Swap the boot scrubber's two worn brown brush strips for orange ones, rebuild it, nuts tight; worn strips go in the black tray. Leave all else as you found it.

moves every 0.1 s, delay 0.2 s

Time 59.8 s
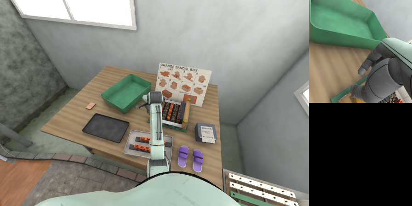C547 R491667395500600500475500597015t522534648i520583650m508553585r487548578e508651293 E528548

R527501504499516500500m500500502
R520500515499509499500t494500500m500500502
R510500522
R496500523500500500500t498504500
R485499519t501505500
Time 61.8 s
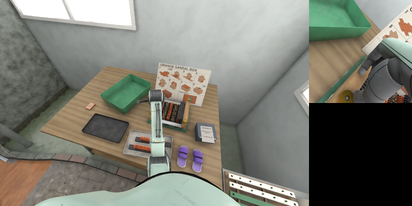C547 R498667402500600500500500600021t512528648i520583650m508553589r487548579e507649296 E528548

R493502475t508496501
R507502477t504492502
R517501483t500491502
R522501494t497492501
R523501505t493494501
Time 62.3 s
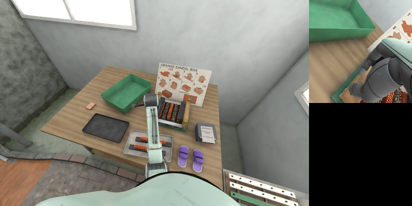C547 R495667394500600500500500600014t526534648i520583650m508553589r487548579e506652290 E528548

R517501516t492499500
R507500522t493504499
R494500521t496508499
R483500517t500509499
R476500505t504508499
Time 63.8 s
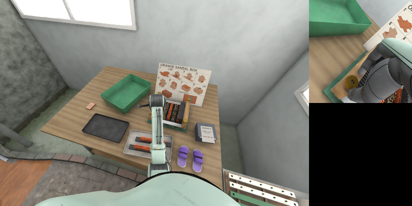C547 R501667395500600500500500600025t520524650i520583650m508553589r487548579e508653289 E528548

R481500515t502505499
R476500503t504503500
R477501490t504500501
R486501480t503497501
R498501475t502495501
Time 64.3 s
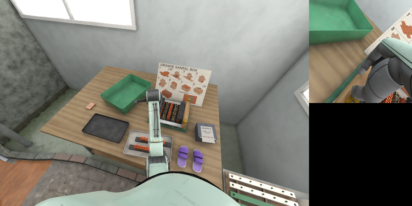C547 R494667401500600500500500600014t519535648i520583650m508553589r487548579e506649295 E528548

R510500479t499494501
R516501485t497495501
R512501490t496498500
R505500493
R501500495t499501500
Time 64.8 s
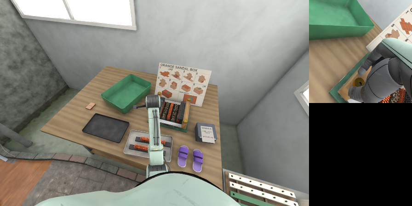C547 R497667392500600500500500600021t521528649i520583650m508553589r487548579e507653287 E528548

Rt500502500
hold
hold
Rt500503500i501497500
Rt500506500i501494500
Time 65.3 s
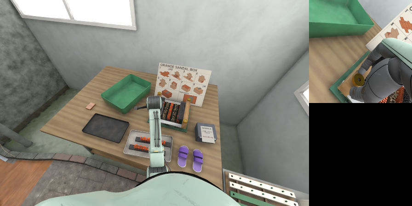C547 R497667390500600500500500600019t520529649i520583650m508553589r487548579e507654287 E528548

Rt500506500
Rt499506500i500494500
Rt500501499i500498499
Rt500507498i501493498m500500499r500500499
R500500500t501512496i502487496m500499496r500500497
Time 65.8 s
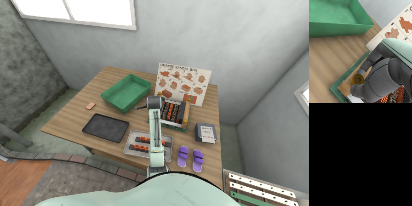C547 R497667390500600500500500600012t519534649i520578651m508553589r487548579e507654287 E528548

Rt501516496i502484496r500500496
Rt502515496m500500496
Rm500500496r500500497
R500500500500498500500m500500496r500500497
R500499500500488500500t502515496m500500496r500500497
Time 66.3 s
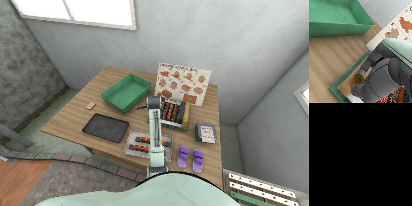C547 R497667390500600500500500600010t519535649i521577650m508552585r487548575e507654287 E528548

R500498500500478500500m500500496r500501497
R500498500500473500500m500500496r500501497
R501498500500473500500
R501495500500483500500m500501497r500501497
R500492500
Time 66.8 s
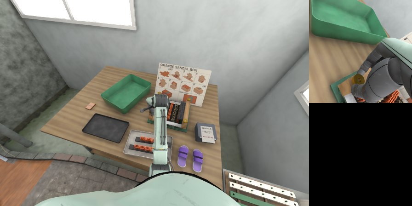C547 R497666390500600500467500594010t519535649i521577650m509552579r487549571e510653289 E528548

R499485499
R498479499m500501499r500502499
R491483497500503500500
R481495494500507500500
R470514491500510500500
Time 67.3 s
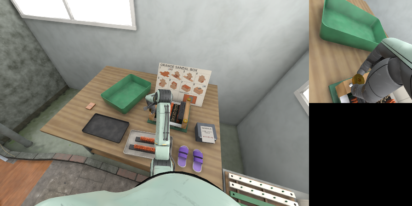C547 R495658390500600500459500591011t519535649i521577650m509554576r487551568e510650294 E528548

R462530489500512500500
R460537488500513500500
R461539488500513500500
R465539489500511500500
R471538491501509500500
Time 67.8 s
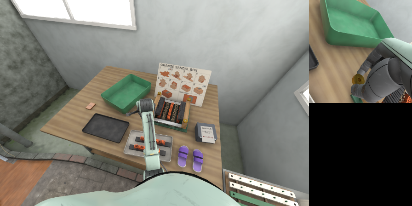C547 R478671385501600500479501598011t519535649i521577650m509554576r487552568e504655284 E528548

R483534495501505501500
R494528498
R500520500
R501513499500500500500
R501506499
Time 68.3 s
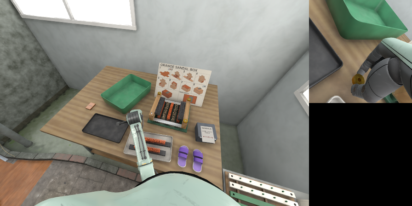C547 R468690381500600500489500599011t519535649i521577650m509554576r487552568e501658274 E528548

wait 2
Rt501508498i501492498
Rt500501500i500500501
Rt500499500i500501500
Ri500501500
R500502501t500500499i500502500
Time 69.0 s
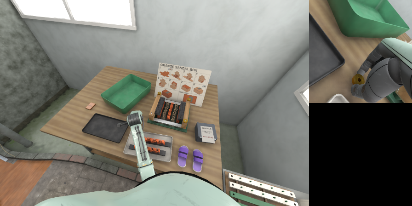C547 R468692381500600500490500599012t519535649i521577650m509554576r487552568e501658273 E528548

Rt501500500i500502500
Rt500496500i499507500m500500501r500500501
Rt501494500i499510500m500500502r500498505
Rt500493500i498511500m500498509r500497508
Rt501494500m500498509r500497508
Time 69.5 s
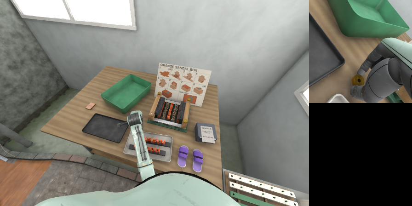C547 R468692381500600500490500599017t519531649i520580650m509554576r487552568e501658273 E528548

Rt500496500i499506500m499498509r500499506
Rm499500506r500500504
R500495500t500501500i500501500r500500503
R500483500t500504500i501498500
R501467500t500510499i501490499m500501499r500500499
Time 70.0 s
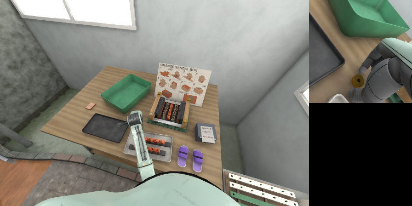C547 R468692381500600500490500599027t520525649i519589650m508552588r487549578e501658273 E528548

R502453500500501500500t501515497i502485497m500500496r500500496
R508447499500504500500t500499500i500499500m500500501r500500501
R518448498499508500500i499503501r500500502
R533458498499514500500m500500503
R546472496499520500500m500501501
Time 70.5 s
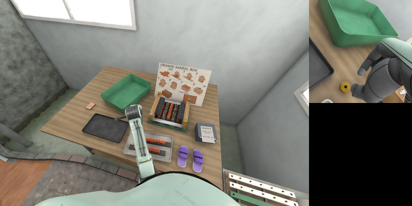C547 R469673381500600501492499600010t520536647i521578648m508552586r487548577e499656279 E528548

R555485495499523499500
R558494494499525499500
R559499494500526499500
R560500495500526499500
R560501495499526499500
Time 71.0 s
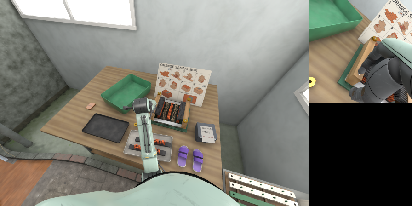C547 R494659379499600500529500596022t520528648i520585650m508552589r487549580e503655282 E528548

R560501494499526499500
R559500494500526499500
R559500494500526499500
R558500494500525499500
R556501495499524499500
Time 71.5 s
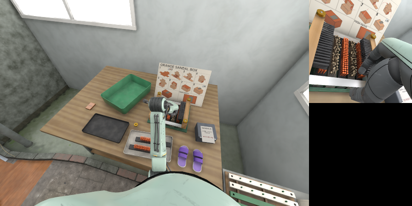C547 R530659376499600500574500567022t520528648i520585650m508552589r487549580e511654285 E528548

R548501496499521499500
R534501497500515499500
R519500498500508499500
R507500499500503499500
hold
